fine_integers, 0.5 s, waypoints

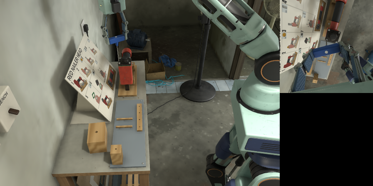R 598 -270 330, 0 0 -100, -76 -65 0, 75. Base. Camera 293 633 783, 17 -75 -64, -98 -19 -4
59788,-26974,32953,28526,-13042,14,7472,0,0,0

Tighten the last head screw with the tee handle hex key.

59730,-26791,32926,31089,4302,-29,6504,-3,-8,-2
